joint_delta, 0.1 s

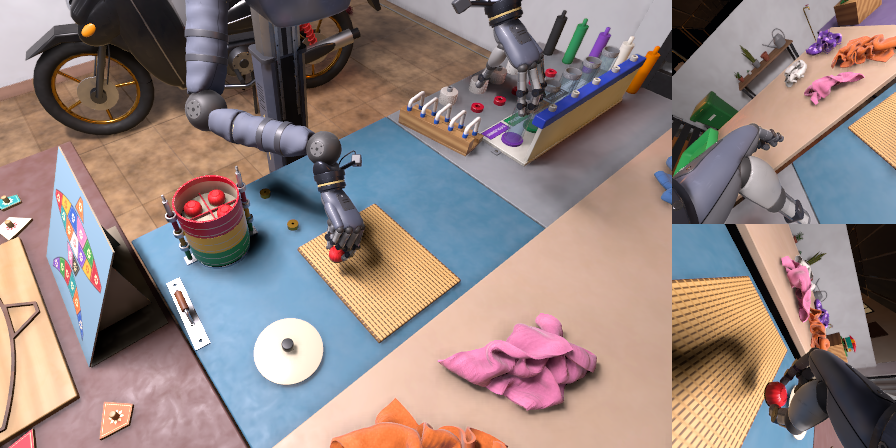R joints 24 26 -35 88 -2 -64 19, 610 -260 83, 13 -41 -90, 98 18 6, 18, tips 16 23 124, 15 68 125, 7 44 66, -10 42 59, -22 41 53. L joints 68 29 -56 95 41 -91 50, 630 127 342, 0 0 -100, -100 0 0, 96, tips 15 12 123, 21 -106 124, 4 -106 125, -13 -107 122, -28 -104 102. Torso joints 770. Base. Camera 1056 -576 818, -53 37 -76, 56 83 1

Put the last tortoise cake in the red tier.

R478585521612582474459485t500505499i501495499m500500501r500499501l501499501 L500500500500500499500500 B500500500
